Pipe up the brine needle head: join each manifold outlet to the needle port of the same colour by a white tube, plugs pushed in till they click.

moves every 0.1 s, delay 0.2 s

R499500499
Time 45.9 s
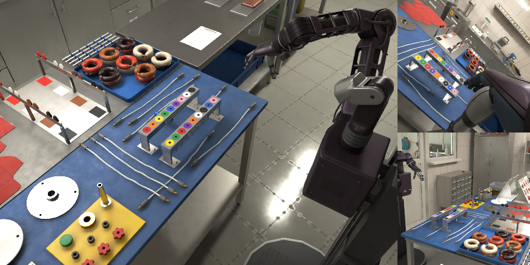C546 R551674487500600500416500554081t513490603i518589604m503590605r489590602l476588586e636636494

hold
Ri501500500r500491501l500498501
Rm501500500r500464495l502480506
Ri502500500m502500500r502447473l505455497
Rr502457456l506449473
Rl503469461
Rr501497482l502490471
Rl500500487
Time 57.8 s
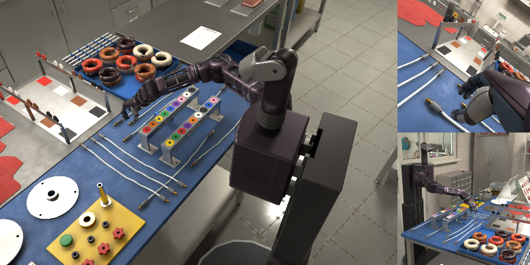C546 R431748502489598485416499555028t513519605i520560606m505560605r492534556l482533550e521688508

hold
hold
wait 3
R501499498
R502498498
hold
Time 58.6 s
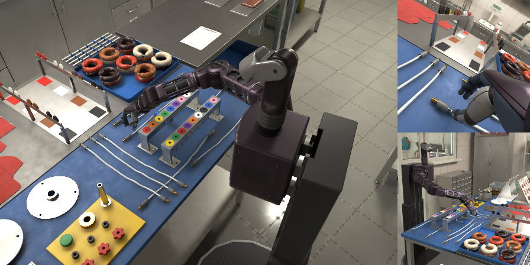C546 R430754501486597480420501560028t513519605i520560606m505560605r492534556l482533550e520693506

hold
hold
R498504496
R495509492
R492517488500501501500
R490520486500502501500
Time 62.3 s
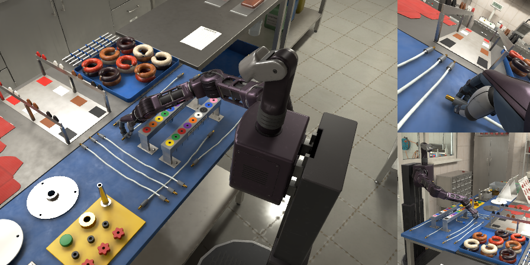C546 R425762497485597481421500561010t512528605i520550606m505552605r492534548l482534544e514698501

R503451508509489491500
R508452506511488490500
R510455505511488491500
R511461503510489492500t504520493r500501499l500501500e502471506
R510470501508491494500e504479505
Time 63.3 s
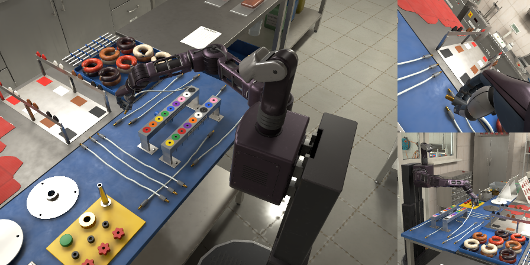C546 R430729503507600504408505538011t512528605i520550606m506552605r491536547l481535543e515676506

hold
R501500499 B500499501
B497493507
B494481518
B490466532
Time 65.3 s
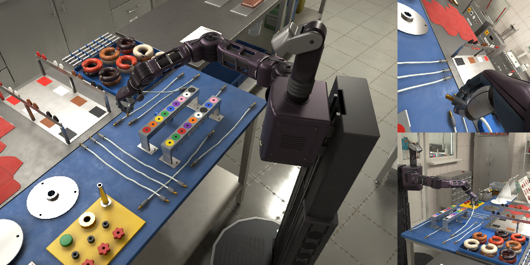C546 R432729500506600507401505513011t512528605i520550606m505552605r491536547l482536543e512676525

hold
hold
hold
R501495497501498500500
R500490493501496501500
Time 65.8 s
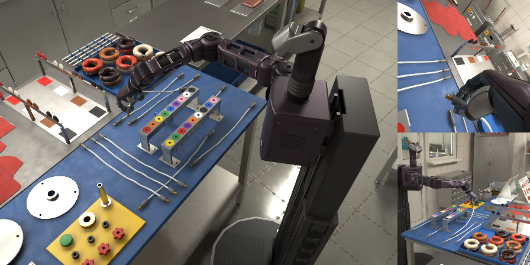C546 R432729500506600507401505513011t512528605i520550606m505552605r491536547l482536543e512676525

R499480486502491501500t505520493i498487495
R499472481503487502500
R498461474505481502500
R498453468506477503500
R497445463506474504500
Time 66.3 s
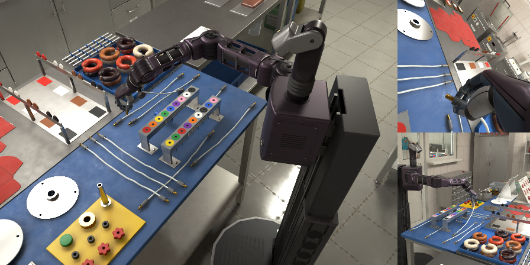C546 R431723496504599510400504502011t513528605i521550606m505552605r491536547l482536543e512673525

R497440460506472505500e494472488
R497438460505471506500e494470486
R497437460505470507500
R497438459505469507500
R497442460505469508500
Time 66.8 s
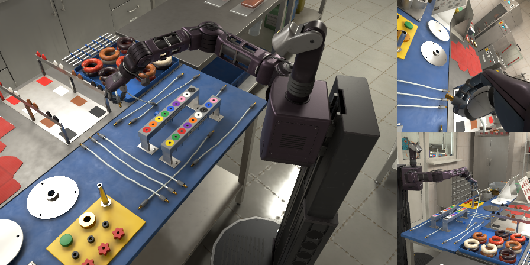C546 R429698480491598518408499461011t513528605i521550606m505552605r491536547l482536543e509661520

R496450461505470509500
R496462463506470510500t503522491i496485494
R495478466508471511500t503525490i496484494m499492497
R495491468509471513500t504527488i496483493m499491496
R494505470510471515500
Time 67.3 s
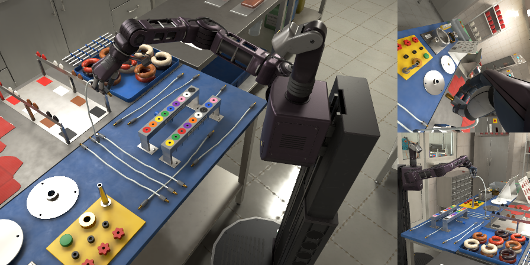C546 R426672462469594516439493421011t514528605i521550606m505551605r491536547l482536543e505653510

R494515472509472516500
R494523476508474516500e496520499
R495526480506477515500
R497529484504482513500
R499532488502487510500t503519493i498486494m500494498
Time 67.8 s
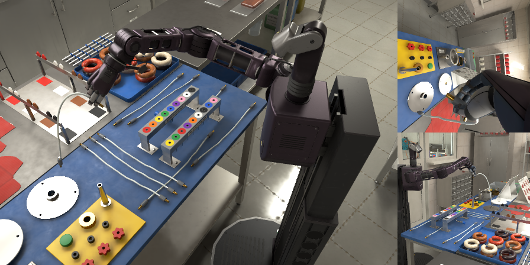C546 R422674448442581508482497402010t513528605i519550606m505551605r491536547l482536543e501659504

R501534494501492508500m500495498
R503534501501496506500
R508533508500498506500
R513532514500499507500
R518530521500500508500
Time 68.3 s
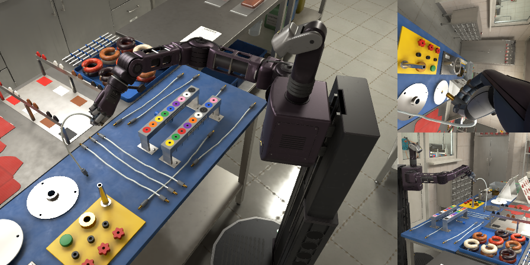C546 R421689444429570498502500400010t513528605i519550606m505551605r491536547l482536543e500671507

R521528526500500510500
R525526531500500511500e531518539
R528524534500500512500t502519493
R530523537500500513500
R531523538499500514500
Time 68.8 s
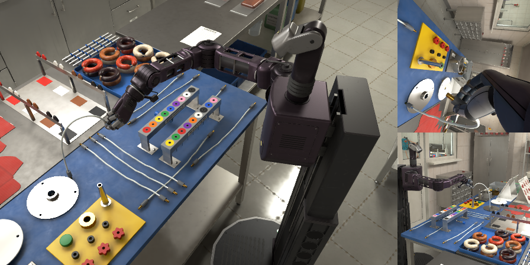C546 R429703454419559498503500400010t513528605i519550606m505551605r491536547l482536543e510681522

R530522538499500514500
R529521537500500514500
R526521534500500513500
R524521530500500512500
R519522524500500510500
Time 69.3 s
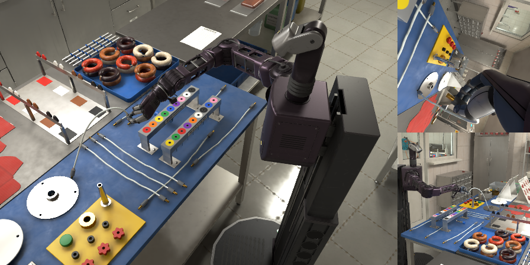C546 R442714473408540497503500400010t513528605i519550606m505552605r491536547l482536543e532690539

R515521518500500508500
R509519511500500505500
R505516505
R502511501
R501507499
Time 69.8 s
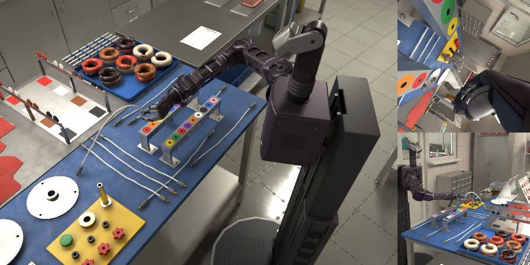C546 R451723484403525497503500400010t512528605i519550606m505552605r491536547l482536543e545693544

hold
hold
Rt502519493m500494497
hold
hold
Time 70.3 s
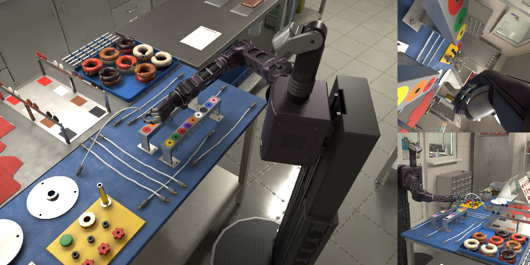C546 R451727485403525497503500400010t512528605i519550606m505552605r491536547l482536543e545694544

hold
R500500499
R500500498500500501500
hold
hold
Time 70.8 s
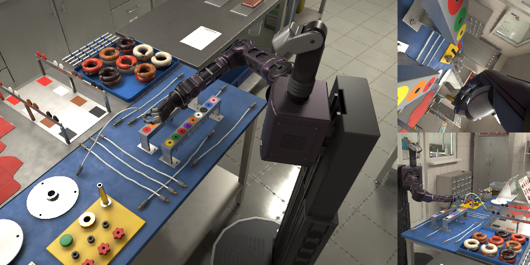C546 R451727485403525497503500400010t512528605i519550606m505552605r491536547l482536543e545694544

hold
R500505499498498502500
R500511500496496504500e491490499
R501518501494495506500e489494497
R502521501493495507500e490502495
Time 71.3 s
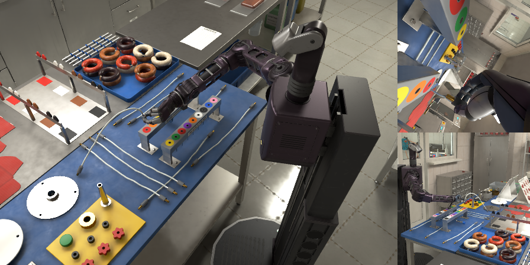C546 R451727485403524496503499400010t512528605i519550606m505552605r491536547l482536543e545695544

R502519500495497505500
R501514499
R501508498
R501505499500500500500
R500502499
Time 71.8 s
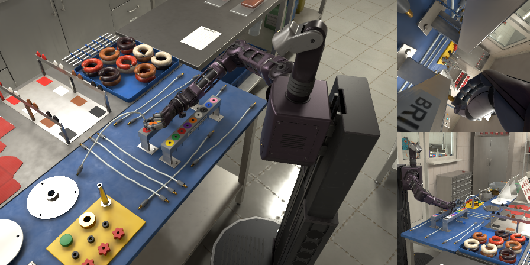C546 R451735485402515489510491401010t512528605i519550606m505552605r491536547l482536543e541695542

hold
hold
hold
hold
R501502499t504521492i498485494m500492497
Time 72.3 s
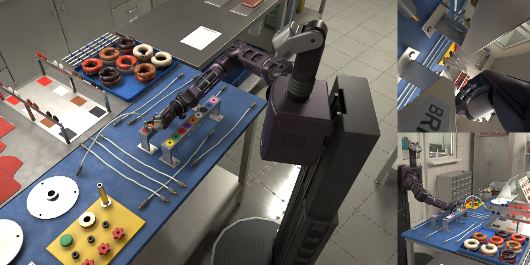C546 R451737485402515489510491401010t511528605i519550606m505552605r491536547l482536543e540696542

R501505500t505526489i498482492m500490496
R500507500t505527488
R500509500t506530486i496481491m499487495
R500511502t507533483i492481490m499485493
R500511504t510536480i493479489m499483491
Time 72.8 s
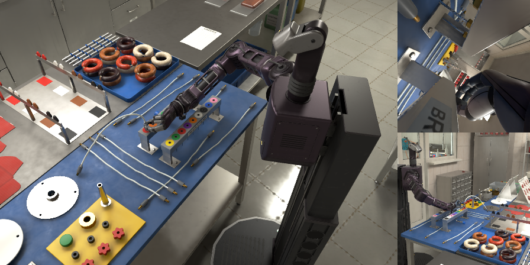C546 R451737485402514488510491401009t511528605i524548605m506552605r491536547l482536543e540696541

R500509503
Rt513535481
Ri496477488
R499505502
hold
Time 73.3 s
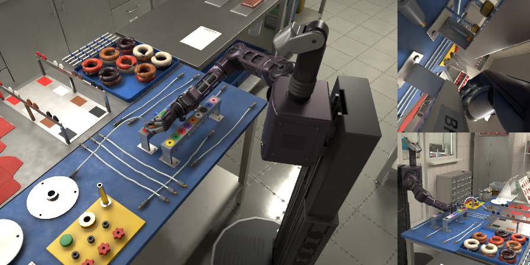C546 R451739485402514488511491401009t508529604i519549605m506552605r491536547l482536543e540697541

R499504502t507519493i497488495m499491496
R499503501t499500500i499500500m500499500
R499502500t500498500i499502500m500502500
R499500499t500496500i500504500m500504500
R500498499t502494500i500505500m500506500r500500501l500500501
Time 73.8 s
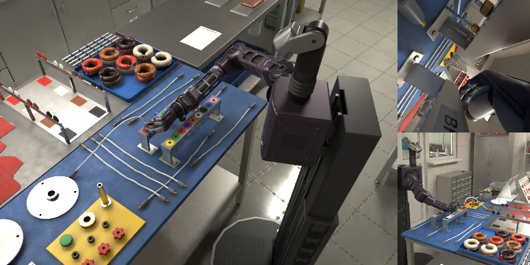C546 R451739485402514488510491401010t508528604i520550605m506553605r491536547l482536543e540697541

Rt503495500i500505500r500497503l501498504
Rt503498500i500502500m499500500r500499504l500499503
Rt503500500r500498504l501498504
R500498499m500497500r500500505l500500502
R499495499502499498500
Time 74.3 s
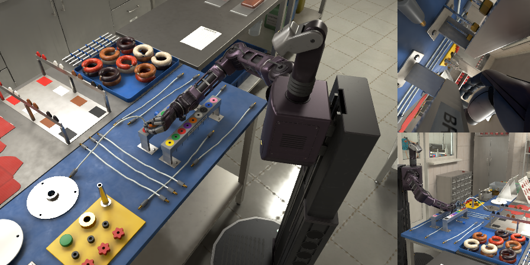C546 R451739485402515489510491401023t510522605i520556606m506558605r492534550l482534546e540697541

R498489498504499496500r500500502l500500501
R497483498507500494500r500500501l500500501
R496482498507500494500r500500501
R496484498506500496500l500500501
R497490499503500498500
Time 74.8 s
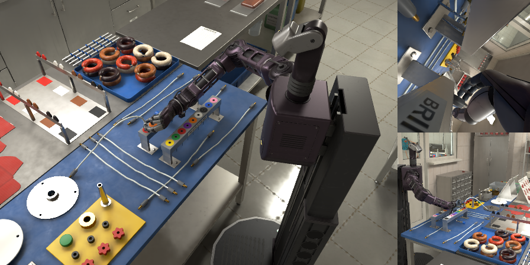C546 R450736485403520489510495401021t512522605i520556606m506555605r492534555l482534548e540693542

hold
R500499499
hold
Rt500505500i500494500m500495500l501499501
hold
Rt500505500i500494500m500494500
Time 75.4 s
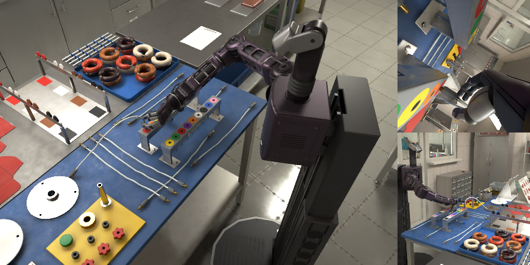C546 R449732485403524490510500401021t512522605i520556606m506555605r492534555l481534549e539689543

Rt500505500i500494500m500494500
Rt500505500i500494500m500494500
Rt500505500i500493500m500494500
Rt500505500i500499499m500494500
Rt500506499m500493499
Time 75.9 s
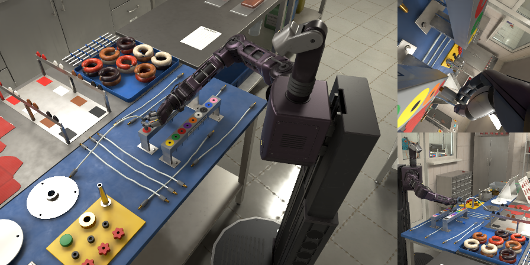C546 R449732485403524490510500401005t512530605i520547606m506547606r492534555l482533550e539689543

Rt500504499i499496499m499497499
Rt501510497i499492499m499494497r500500499l500500499
Rt501512496i498491498m499494496r500500497l500500498
Ri498491497l501500498
Rt501512496m499493496l501500498
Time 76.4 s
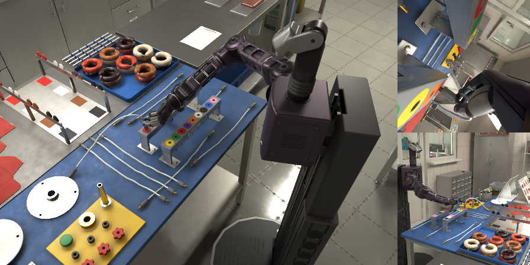C546 R449732485403524490510500401002t512530605i521546606m506544607r492534555l482533550e539689543

Rr500500498l501500498
Rt501512496r500500498l500500498
Rt501513496r500500498l500500498
Ri497491497r500500498l500500498
Rr500500498
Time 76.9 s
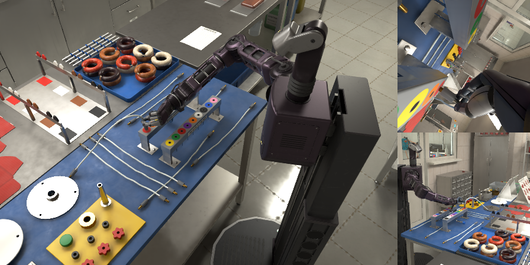C546 R449732485403524490510500401001t513531605i521545606m506544606r492534552l483533547e539689543

Rt501514495r500500498l500501498
Rt501516495i498490497m498491496r500501498
Rt501516494
Rt502517494i497490496m499491495l500501499
Rt502519493i496489496m500490495r500501499
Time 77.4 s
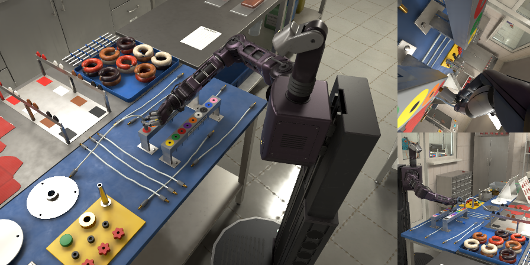C546 R449732485403524490510500401000t512531605i521544606m506544606r492534549l482534544e539689543

Rt502520492i496488495m500489494
Rt502521492l500501500
R500503500r499501499
R501506500
R501510501
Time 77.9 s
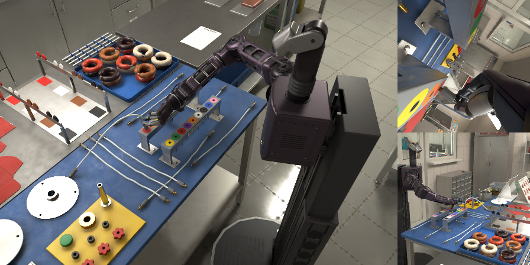C546 R449732485403524490510500401000t513532605i521544606m507543606r492535547l482535543e539689543

R501513501
R501516502
R501518502
R501520503
R500521503
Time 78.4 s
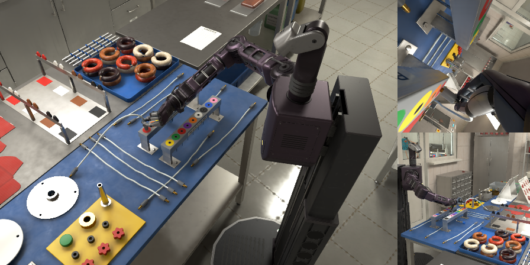C546 R449733485403522490511500401000t513532605i521544606m507542606r491536547l482535543e539690543

hold
hold
hold
hold
hold
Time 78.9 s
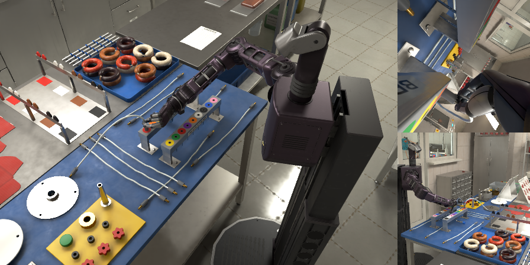C546 R450734485403521489511500401000t512532605i521544606m507542606r491536547l482535543e538691542

R499515503t503520492i497489496m497491495
R499513503t502510496i499497498m498499497r500500501l500500501
R500509503t501496499i500509500m500511499r500498506l501498504
R500504502t502487500i500512500m501517500r500498505
R501499501t503487500i501517499m501516500r500499506l500499503
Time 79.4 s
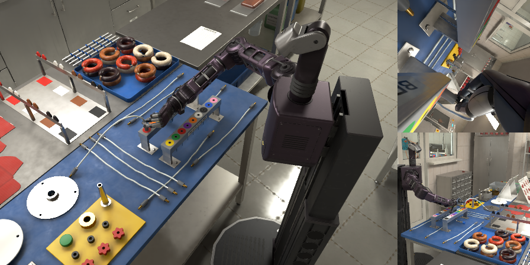C546 R450734485403521489511500401000t511532605i521544606m504543606r491536547l481535543e538691542

R501494499i500515498m500509500
R501490497t500496500i499508498m500503500r500499502l500500501
R502492496i499500500r500500502l500500501
Rl500500501
R501499499t500501500l500500501
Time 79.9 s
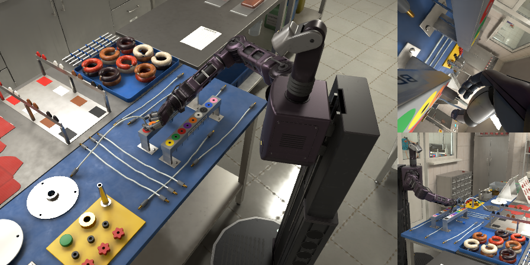C546 R450733486403524490510500401030t513519604i520562604m505560605r491534554l481534547e540690543

R503498499
R507496499l501500501
R512492500500500499500
R515488502500501498500
R514482506501504495500l500499501
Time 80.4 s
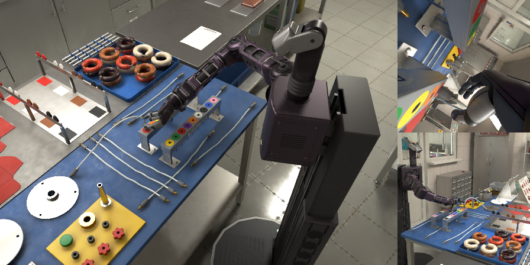C546 R451732485403524490510500401029t513519605i519560605m505560605r491534556l482534549e541689544

R511476510502508491500
R503468515502513486500
R496463519501517481500e507479505
R490459522500520477500e498477502
R487457524499521474500e489473499
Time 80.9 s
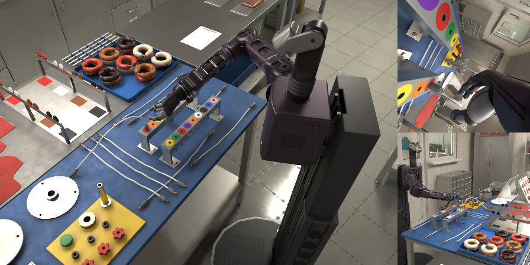C546 R456723490406535500501501400028t513519605i519560605m505560605r491534556l482533550e548684548

R484455526497523473500
R484456527495524473500
R484456527493524475500
R484457527492523476500
R486462523492520479500
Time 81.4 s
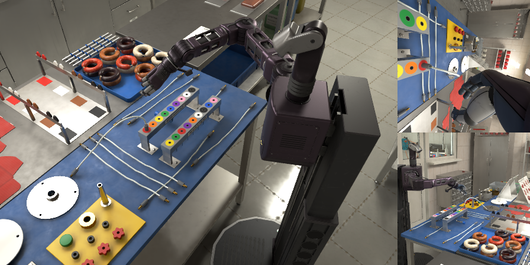C546 R451704503433569527467505406028t513519605i519560605m505560605r491534556l482533550e543672546

R489468519492517483500
R493478514494513488500
R496486509496509492500
R498493504
hold
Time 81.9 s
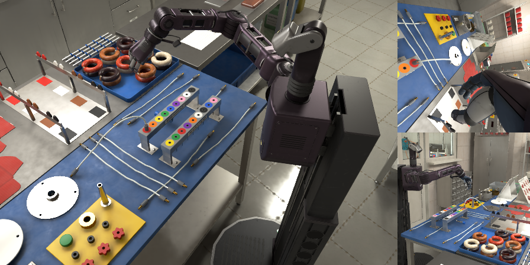C546 R445688514469590531442508419028t513519605i519560605m505560605r491534556l482533550e532662540

hold
hold
hold
B502504500
B506511500
B510520500
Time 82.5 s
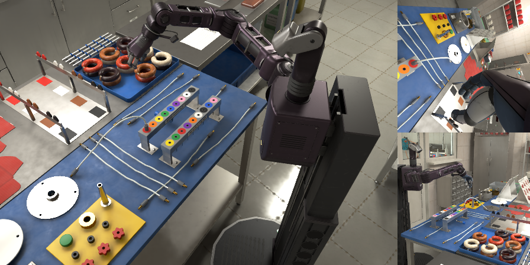C546 R445686515473591531439509421028t513519605i519560605m505560605r491534556l482533550e530661539

R498499495 B514529500
B517536500
B521544500
B524549500
B527555500
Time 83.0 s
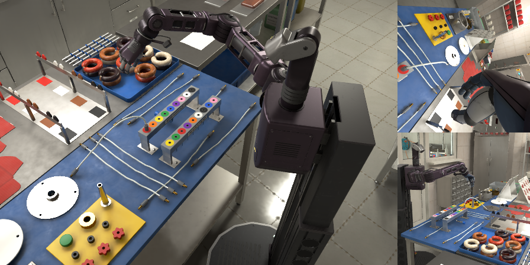C546 R438686505473591531439509421028t513519605i519560605m505560605r491534556l482533550e523660529

B529558500
B530562500
B532565500
B533567500
B533566500
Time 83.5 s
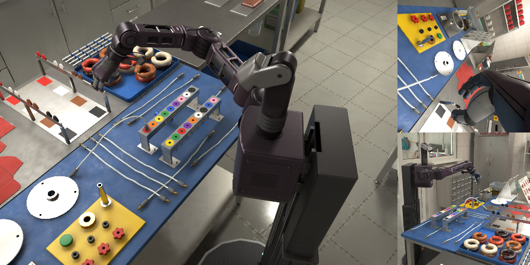C546 R419686480473591531439509421028t513519605i519560605m505560605r491534556l482533550e504660504

B532566500
B531564499
B529560500
B528557500
B526552500
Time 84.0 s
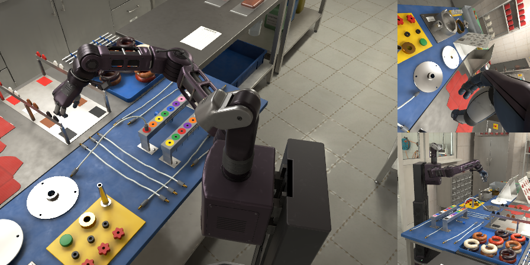C546 R396686449473591531439509421028t513519605i519560605m505560605r491534556l482533550e482661473

B523545500
B519539500
B515531500
B511523500
B507515500
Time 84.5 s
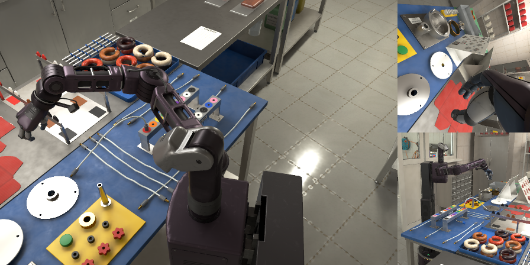C546 R379686426473591531439509421028t513519605i519560605m505560605r491534556l482533550e465661450

B503507500
hold
hold
hold
hold
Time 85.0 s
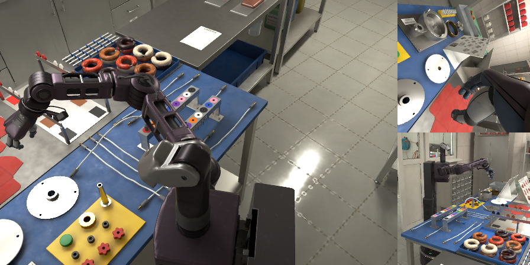C546 R375686420473591531439509421028t513519605i519560605m505560605r491534556l482533550e461661444

hold
hold
hold
hold
R499500500500503500500
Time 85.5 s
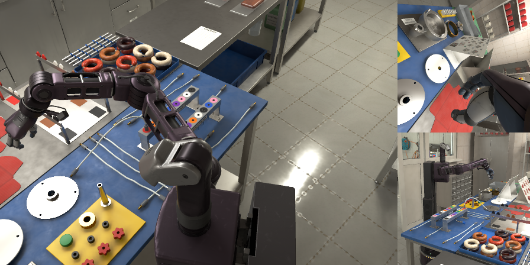C546 R375686420473591531439509421028t513519605i519560605m505560605r491534556l482533550e460661444

R496502501500506500500
R492504504499512500500
R488506506499518500500
R483509510499525499500
R480512512499530499500
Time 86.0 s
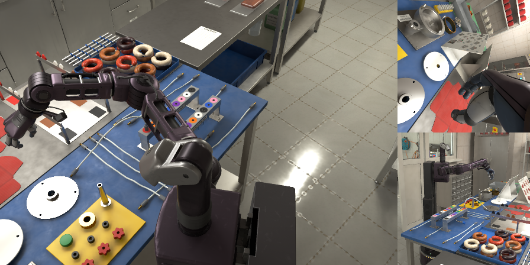C546 R374687421475591533433508426028t513519605i519560605m505560605r491534556l482533550e460661443

R482515514499533500500
R488519516499534500500
R497525519499535500500e493503495
R506530521498534500500e496505499
R514535522498534499500
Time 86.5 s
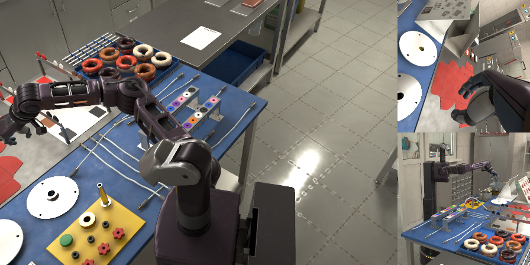C546 R366693428494592538407508465028t513519605i519560605m505560605r491534556l482533550e453661439

R521539523498534499500
R524541523498534499500e504508505
R524541523498533499500e503503503
R525541524498534499500e500497500
R525541525498535500500e500502500
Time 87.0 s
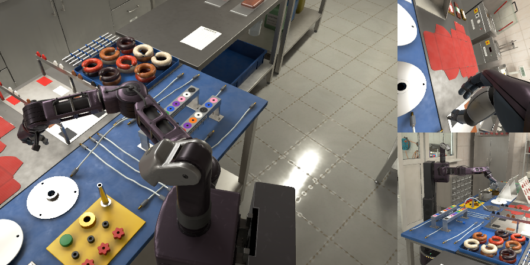C546 R373711439516593532403510520028t513519605i519560605m505560605r491534556l482533550e454665440

R525541525498535500500e499509500
R525541524498534500500e498511499
R522536521498529500500e495512498
R518529517498524501500e498510499
R513520511499517501500
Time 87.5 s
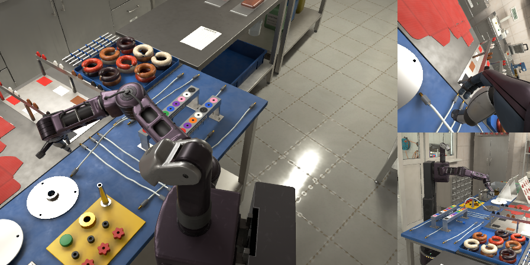C546 R385731451530594515429512569028t513519605i519560605m505560605r491534556l482533550e453667440

R509512507500511500500
R505505503500505500500
hold
R501499499
hold
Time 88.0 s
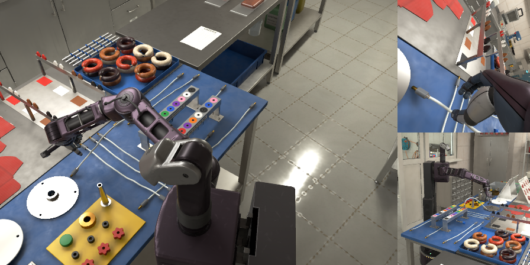C546 R391740457532594505449513585028t513519605i519560605m505560605r491534556l482533550e452671439

hold
R495506494501500498500
R488513490503501496500
R479523485504501492500
R475529482505501491500
R480533482504500492500
